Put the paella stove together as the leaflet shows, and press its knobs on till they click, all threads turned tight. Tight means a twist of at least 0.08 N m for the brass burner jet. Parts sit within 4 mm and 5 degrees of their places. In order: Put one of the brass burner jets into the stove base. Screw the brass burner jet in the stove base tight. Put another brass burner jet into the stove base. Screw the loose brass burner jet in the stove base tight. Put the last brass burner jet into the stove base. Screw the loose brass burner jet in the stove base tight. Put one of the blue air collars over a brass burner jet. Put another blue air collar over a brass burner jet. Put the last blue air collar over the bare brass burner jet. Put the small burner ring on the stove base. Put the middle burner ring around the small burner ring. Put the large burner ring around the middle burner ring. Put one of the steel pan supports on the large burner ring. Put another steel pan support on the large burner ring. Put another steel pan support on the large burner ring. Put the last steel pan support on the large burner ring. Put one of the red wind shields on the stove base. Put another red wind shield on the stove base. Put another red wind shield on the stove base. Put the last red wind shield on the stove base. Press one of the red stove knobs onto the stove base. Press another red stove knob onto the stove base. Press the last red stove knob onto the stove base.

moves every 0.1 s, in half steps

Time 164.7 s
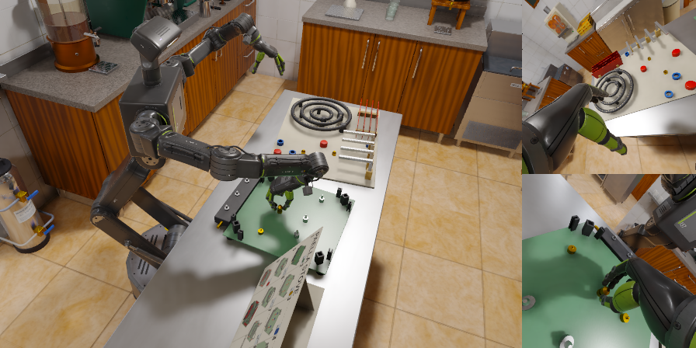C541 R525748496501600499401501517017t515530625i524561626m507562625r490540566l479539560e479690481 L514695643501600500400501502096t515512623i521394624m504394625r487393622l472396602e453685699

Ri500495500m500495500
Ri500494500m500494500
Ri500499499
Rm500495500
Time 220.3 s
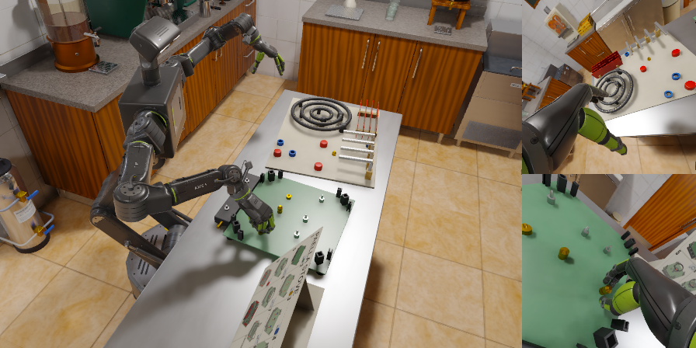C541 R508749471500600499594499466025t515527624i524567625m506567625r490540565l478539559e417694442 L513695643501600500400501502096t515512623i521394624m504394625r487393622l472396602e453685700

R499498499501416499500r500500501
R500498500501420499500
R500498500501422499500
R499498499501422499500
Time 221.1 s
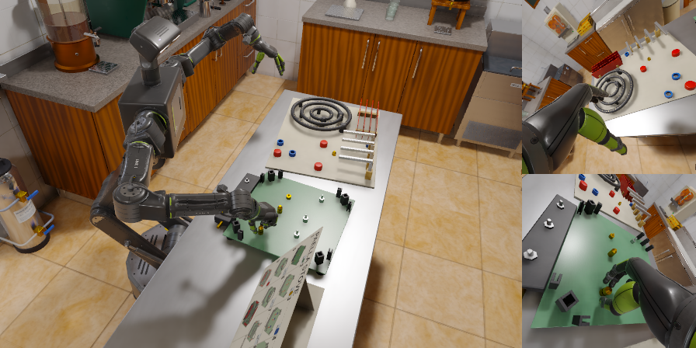C541 R507749470500600499565501576025t515527624i524567625m506567625r490540566l478539559e420693443 L514695643501600500400501502096t515512623i521394624m504394625r487393622l472396602e453685700

R499498501501396499500
R499498501500390500500
R499498501500386500500
R497498503500384500500e604488545
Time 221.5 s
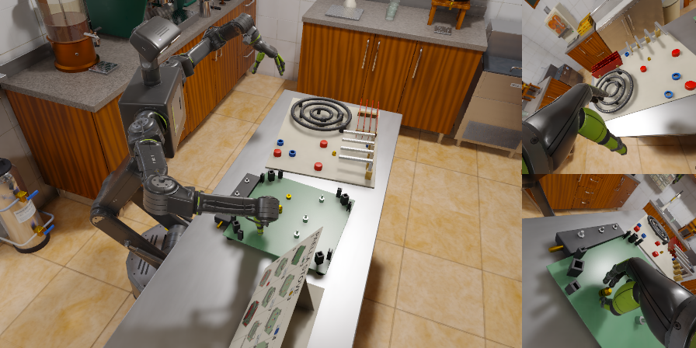C541 R508749470501600499491501600025t515527624i524567625m506567625r490540566l478539559e440690448 L514695643501600500400501502096t515512623i521394624m504394625r487393622l472396602e453685699

R497498503500384500500
R499496501499386501500e587484553
R497498500499398501500
R497498500497414500500
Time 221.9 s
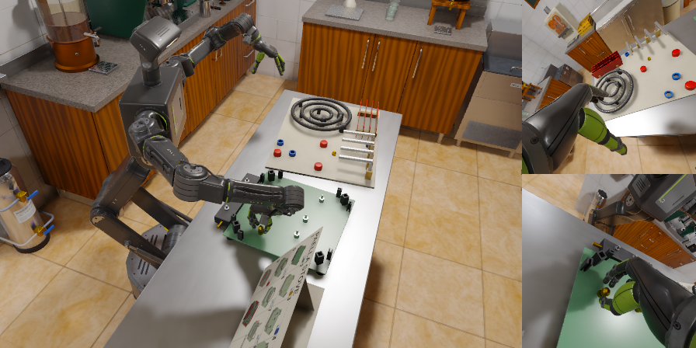C541 R508748471501600500421500561025t515527624i524567625m506567625r490540566l478539559e457687458 L514695643501600500400501502096t515512623i521394624m504394625r487393622l472396602e453685700

R496498499497448500500
R497498500499480501500
R499498499
hold
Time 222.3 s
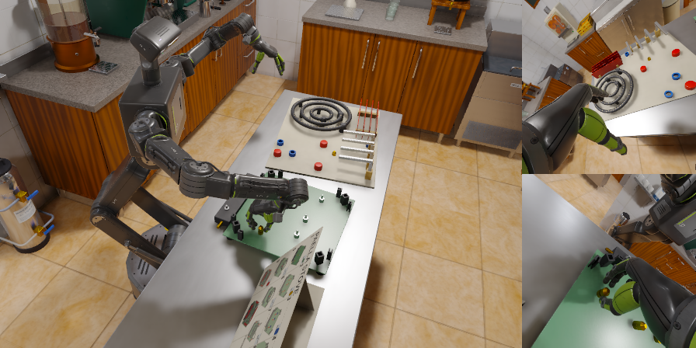C541 R508748471500600499409500541025t515527624i524567625m506567625r490540566l478539559e460687460 L514695643501600500400501502096t515512623i521394624m504394625r487393622l472396602e453685700

Rt500503500i500496500m500497500
Rt500504500i500495500m500495500
Rt500504500i500495500
Rt500499500i500495500m500495500
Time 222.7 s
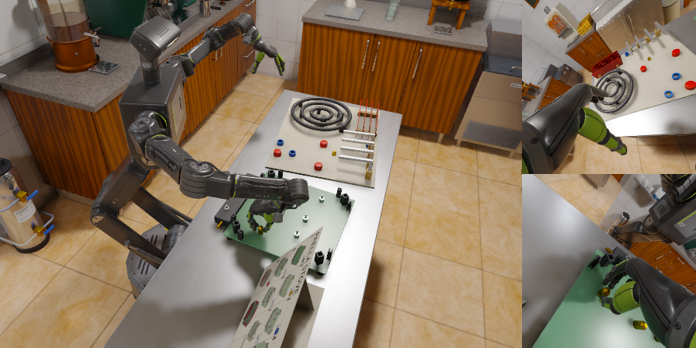C541 R508748471500600499409500541018t515529624i524562625m506563625r490540566l478539559e460687460 L514695643501600500400501502096t515512623i521394624m504394625r487393622l472396602e453685700

Rt500499500i500495500m500495500
Ri500494500m500495500
Ri500494500m500495500
R497498500i500494500m500495500
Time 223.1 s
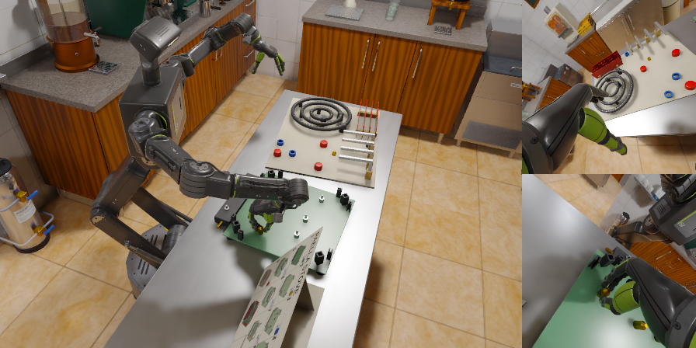C541 R508748471500600499409500541014t515528625i524556626m506557625r490540566l478539559e460687460 L514695643501600500400501502096t515512623i521394624m504394625r487393622l472396602e453685700

Ri500499499m500495500
Rt500503500i499497499m500499500
Rt501511498i498494498m500497498r500500499l501500499
Rt502517495i498491497m499494496r500500497l501500497
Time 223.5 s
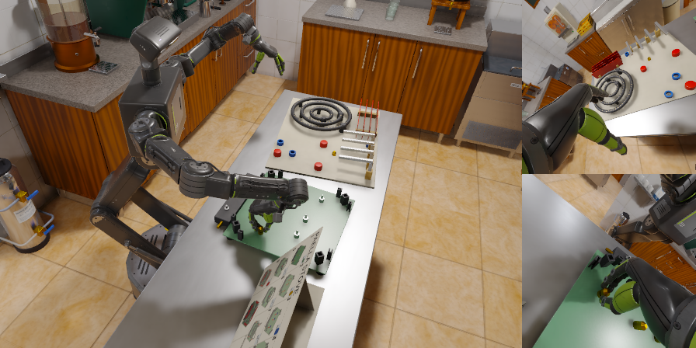C541 R508748471500600499409500541011t515529625i524555626m506555626r490540566l479539559e460687460 L514695643501600500400501502096t515512623i521394624m504394625r487393622l472396602e453685700

R499498501500502500500
R499498501500524500500t502515496i498490497m499492497r500500497l501500497e490496496
R497498500499554499500r500500497l501500498
R497498500499584499500m500493497l500500498
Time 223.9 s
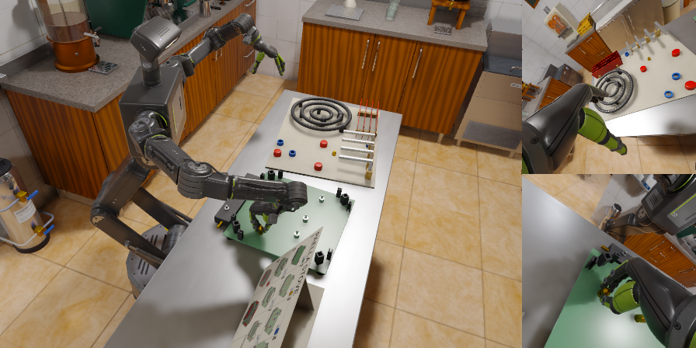C541 R508749471500600499418501558008t515530624i525553626m506554625r490540562l479539556e458687458 L514696643501600500400501502096t515512623i521394624m504394625r487393622l472396602e453685700

R497498500500604500500t502517495i497490496m500492496r500500497l500500498e438504460
R497498500500614500500t502519494m500491495l500500498
R496498499500614500500t503521493i497490496m499490495r500501497l500501498
R496498499499616499500l500501498
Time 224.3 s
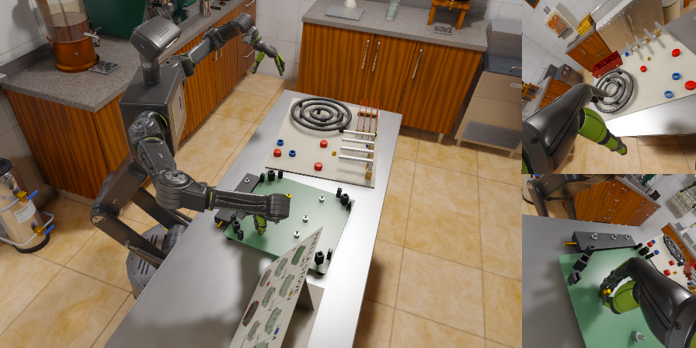C541 R508749471500600499484501599008t514531624i525552626m506554625r490540559l479540553e442689449 L514695643501600500400501502096t515512623i521394624m504394625r487393622l472396602e453685700

R496498499499616499500
R494498500501610499500m500489494r500501499l500501499
R494498500501602499500
R494498500500594500500
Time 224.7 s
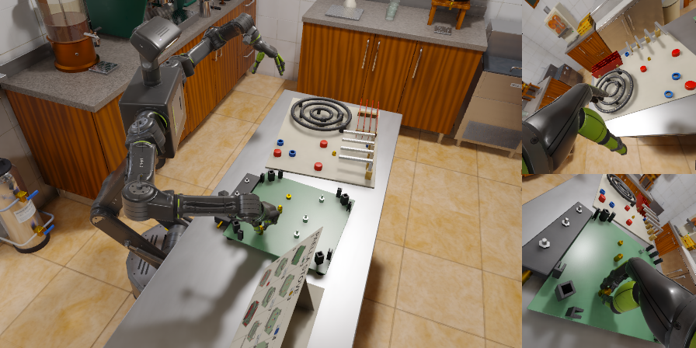C541 R508749471500600499561500579006t514532624i525552626m505555626r490541557l478541552e422693443 L514695643501600500400501502096t515512623i521394624m504394625r487393622l472396602e453685700

R493496502500586500500i496489496r499501499l500501499
R493496502499582499500
R493498502499580499500
R493498502500580500500t504517494i496487494m501486493r500501499
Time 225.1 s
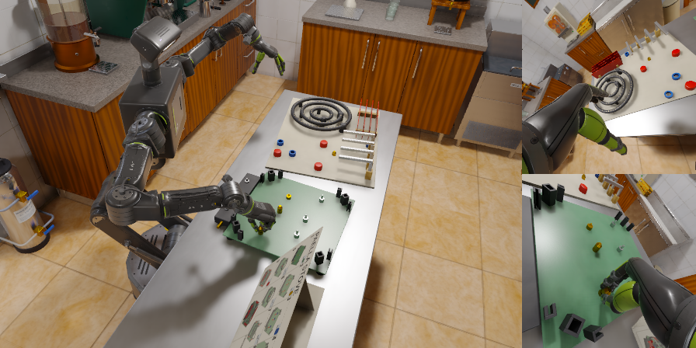C541 R508749471501600500596499529007t514533624i525553627m504556626r490542556l478542551e412696442 L514695643501600500400501502096t515512623i521394624m504394625r487393622l472396602e453685700

R494498503499580501500
R494498503499584501500m500488494
R493498504499588501500
R493496504499594501500e562478504 Le501502499
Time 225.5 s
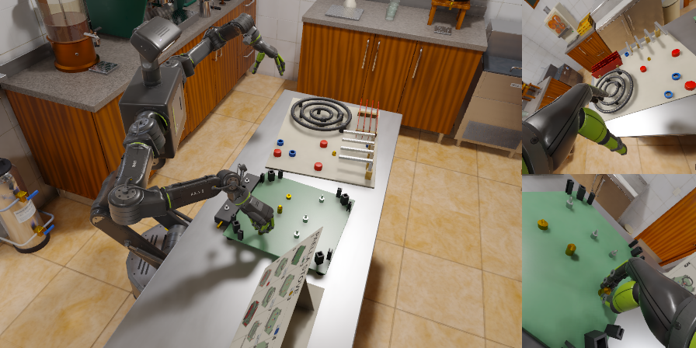C541 R508749470501600500595499468007t515533624i525554626m506556626r490543556l478542551e416695442 L514695643501600500400501502096t515512623i521394624m504394625r487393622l472396602e453685700

R493498504499602501500m500486492e584468511
R493498504499610501500
R493498504499616501500t502516495i496485494m499488494
R494498506500614503500e610470542
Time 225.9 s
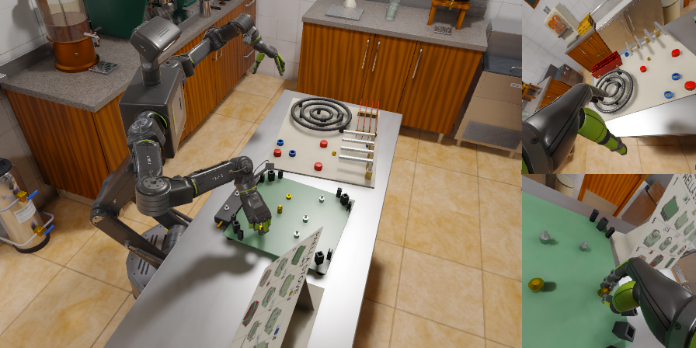C541 R508749470502600501544500410007t516533624i525554626m508556625r490543556l478542551e435689446 L514695643501600500400501502096t515512623i521394624m504394625r487393622l472396602e453685699

R494498506499616504500e604474547
R494496506499614504500m499487493e590488548
R494498506499614504500e579490548
R494498506500612503500e566480547
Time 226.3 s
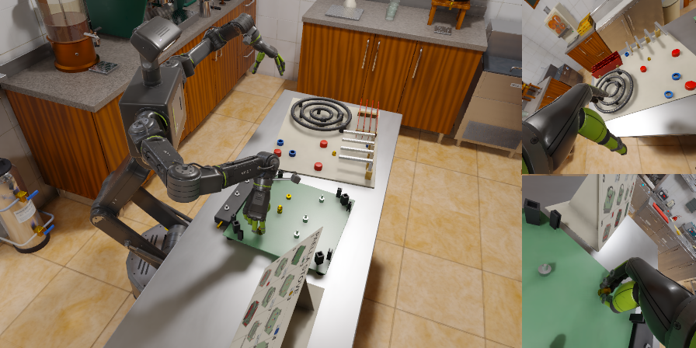C541 R508749470502600500461500408006t516533624i526553626m505554625r490543556l478542551e454685455 L514696643501600500400501502096t515512623i521394624m504394625r487393622l472396602e453685699

R494498506500598503500e546472539
R494498506499576501500t500518494m501489495e530488526
R497498506499542501500e519502515
R497498506
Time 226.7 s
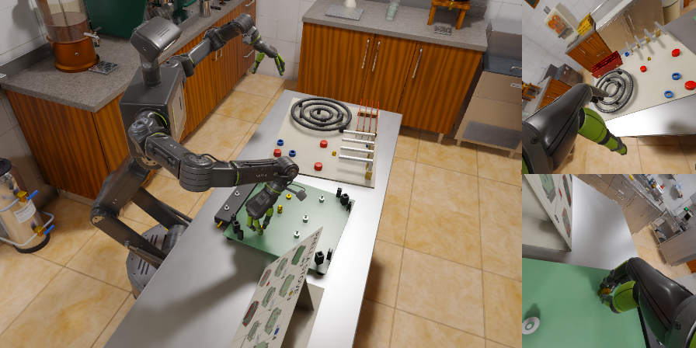C541 R508749470501600499418500442007t516532624i526553626m507554625r490543556l478542551e460682461 L514695643501600500400501502096t515512623i521394624m504394625r487393622l472396602e453685699

hold
hold
R497498503t500513496i496491496m499493496
R497498500500492500500t500504499i499497499m500498499
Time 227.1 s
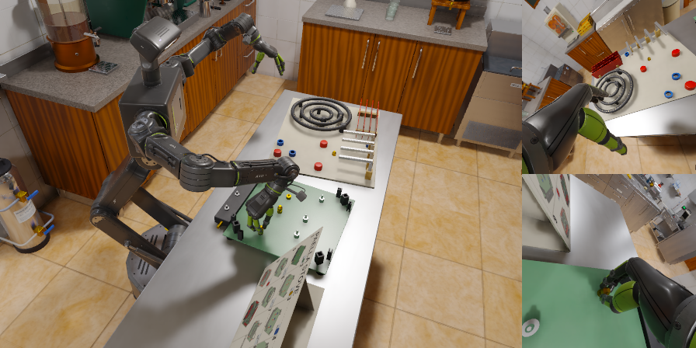C541 R508749470501600499418500442007t516531624i526553626m507554625r490543556l478542551e461682461 L514695643501600500400501502096t515512623i521394624m504394625r487393622l472396602e453685699

R497498500500468500500t500499500i500501500m500501500
R499498501500440500500t500497500i500504500m500503500
R499498501500412500500t499495500i500506500m500507500r500500501e471488481
R499498501501394499500t499491500i498513499m500514500r500499502l500499501
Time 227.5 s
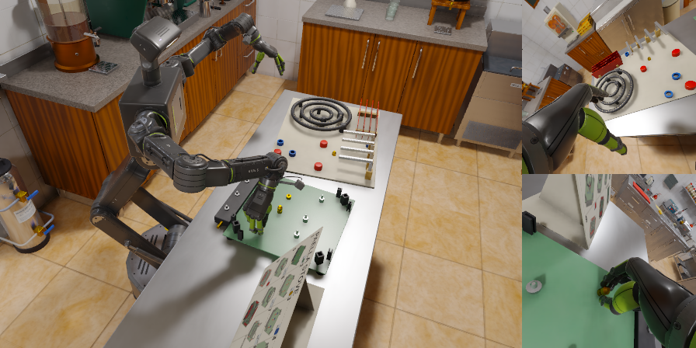C541 R508749470501600499457499410017t516527625i527559626m507560625r490543556l478542551e457681458 L514695643501600500400501502096t515512623i521394624m504394625r487393622l472396602e453685699

R497498503501388499500t499496500i498515499m500514500r500498506l501498505e441496463
R497498503500386500500t499501500i497509499m499506500r500499504l500498504
R497498503500386500500i499501500m499499500r500499506l501498506
R499498501500386500500r500499505e399546453
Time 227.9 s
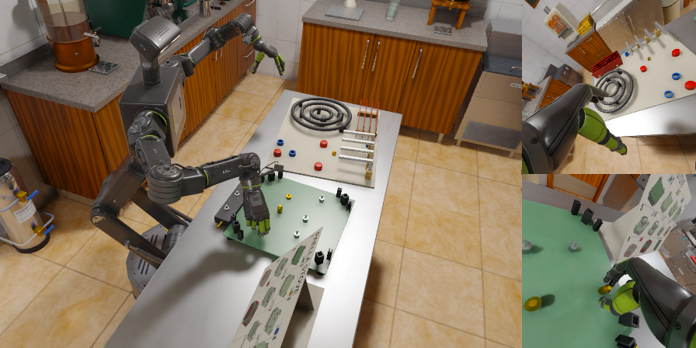C541 R508749471501600500540500408028t515526625i524569625m506568625r490541563l478539557e441683449 L514695643501600500400501502096t515512623i521394624m504394625r487393622l472396602e453685700

R499496501501388499500i500497500l501500504
R497498497501388499500r500500502l500500502
R497496497500396497500r500500501
R499496499500406497500
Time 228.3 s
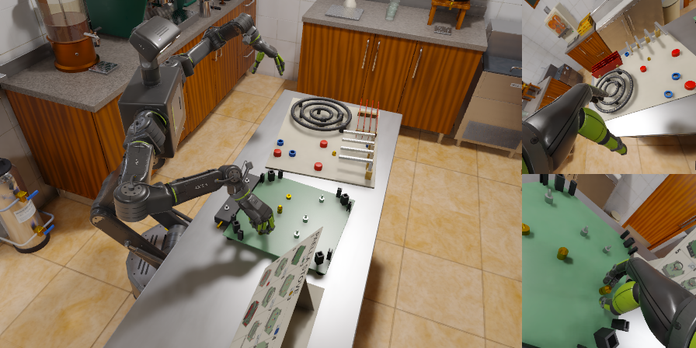C541 R508749471500600499593499464026t515526625i524567625m506567625r490540566l478539559e419693442 L513695643501600500400501502096t515512623i521394624m504394625r487393622l472396602e453685700

R500498500501414499500
R499498499501418499500
R499498499503422500500
R499498499501422501500
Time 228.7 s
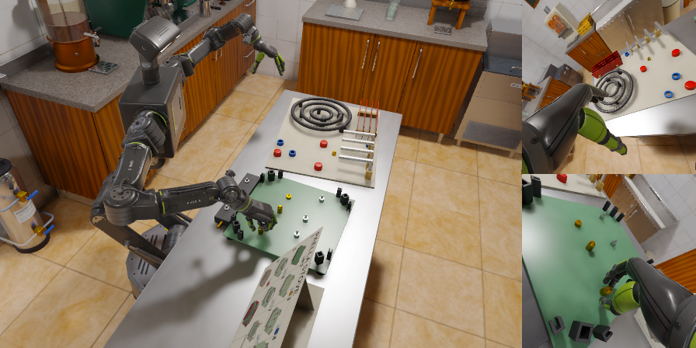C541 R507749471500600500597500524026t515526625i524567625m506567625r490540566l478539559e412696442 L514695643501600500400501502096t515512623i521394624m504394625r487393622l472396602e453685699

R500498500500420500500
R500498500501420499500
R499498499501416499500
R497498500500410500500
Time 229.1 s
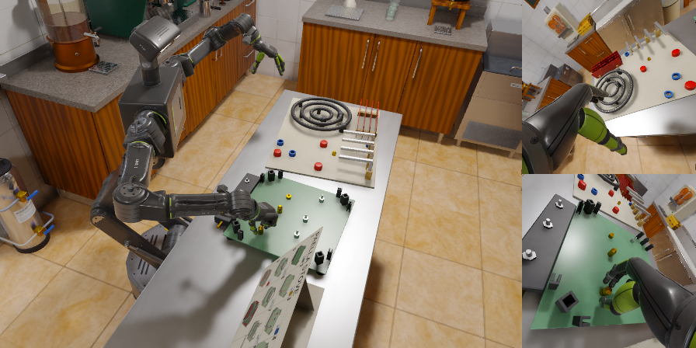C541 R508749470500600499566500576026t515526625i524567625m506567625r490540566l478539559e418694442 L514695643501600500400501502096t515512623i521394624m504394625r487393622l472396602e453685699

R497498503500404500500
R499498501501394499500
R499498501501388499500
R499498501500384500500e607482542
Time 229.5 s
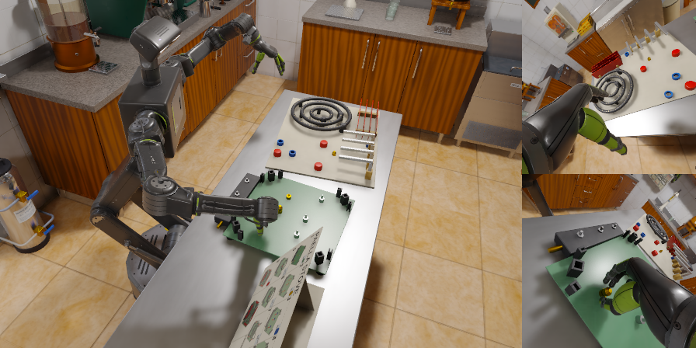C541 R508749471501600500492500600026t515526625i524567625m506567625r490540566l478539559e437691447 L514695643501600500400501502096t515512623i521394624m504394625r487393622l472396602e453685699

R497498500500386500500
R497496500500386500500e593488550
R496498502499388501500
R499496501497404500500e556488540
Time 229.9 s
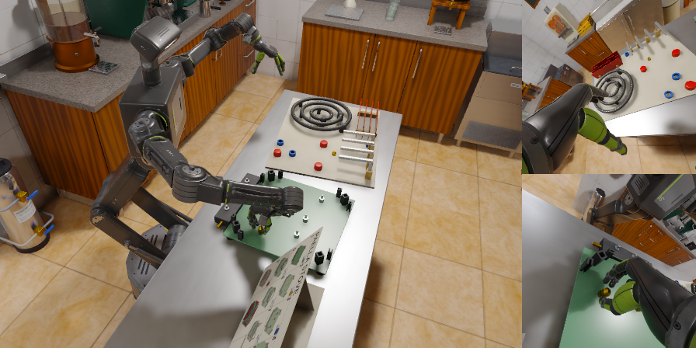C541 R508749471501600500422500562026t515526625i524567625m506567625r490540566l478539559e455688456 L514695643501600500400501502096t515512623i521394624m504394625r487393622l472396602e453685699

R497498500497428500500
R497498500499462501500
hold
hold
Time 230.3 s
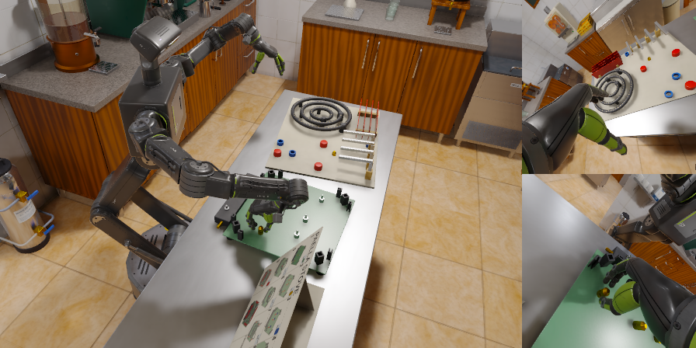C541 R508749471500600500409500541026t515526625i524567625m506567625r490540566l478539559e460687460 L514695643501600500400501502096t515512623i521394624m504394625r487393622l472396602e453685700

R499498499499500499500
R499498499
Rt500506500i500496500m500495500
hold
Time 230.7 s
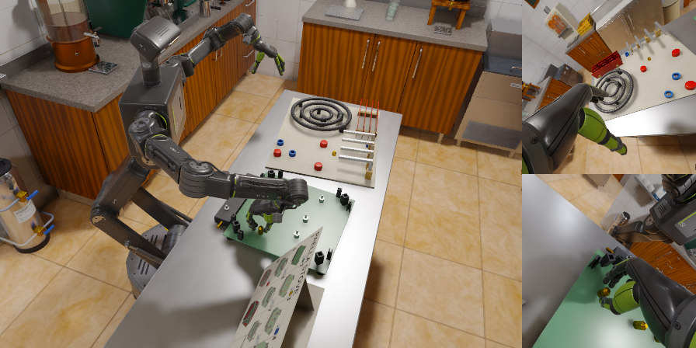C541 R508749471501600499409501541021t515528625i524565625m506564625r490540566l478539559e460687460 L514695643501600500400501502096t515512623i521394624m504394625r487393622l472396602e453685700

Rt500506500i500495500m500495500
Rt500500499i500495500m500495500
Ri500495500m500495500
Ri500495500m500495500
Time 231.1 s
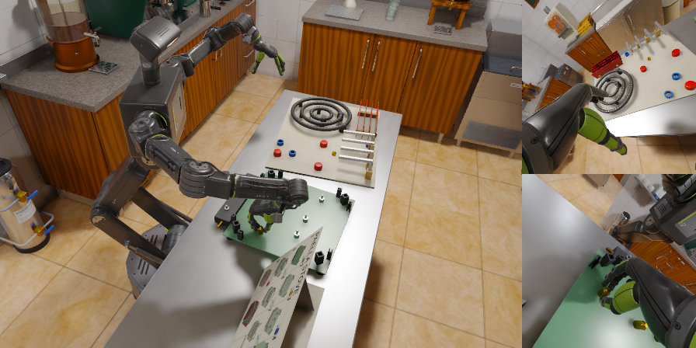C541 R508749470501600499409501541015t515528624i524559625m506558625r490540566l478539559e460687460 L514695643501600500400501502096t515512623i521394624m504394625r487393622l472396602e453685700

Ri500495500m500495500
Ri500495500m500495500
Ri500495500m500499500
Rt501506499i499498499m500497498
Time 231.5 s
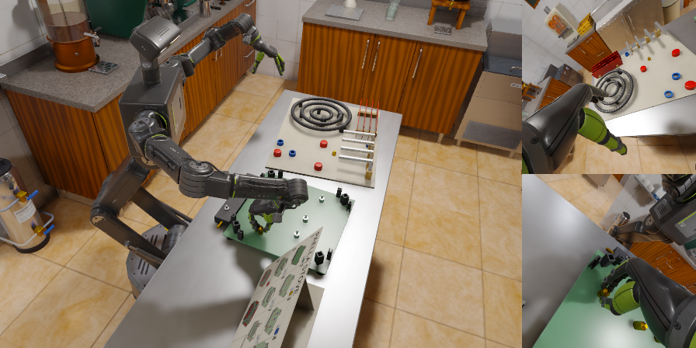C541 R507749471500600499409501541013t515528624i524555626m506555626r490540566l478539559e460687460 L514695643501600500400501502096t515512623i521394624m504394625r487393622l472396602e453685700

Rt501514496i498495497m499494496r500501498l501501498
Rt502518495i498494497m499492496r500500497
R499498501500510500500t501514496m499493497r500500497l501501497
R497498500500536500500m500493497r500500497
